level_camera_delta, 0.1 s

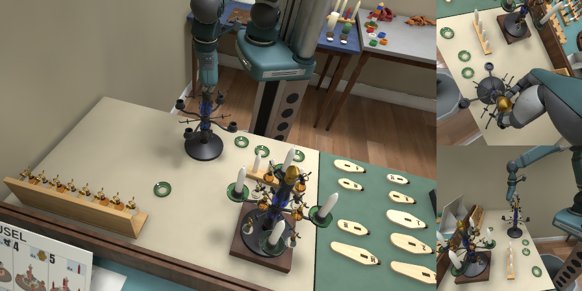R 5 488 711, -7 80 59, 8 60 -80, 21, tips 15 22 124, 15 72 125, 7 43 74. Base. Camera 785, 6 73 68, 100 -8 0

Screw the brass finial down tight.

R501500501500441500501t499500500i500499500m500500500 B500500500
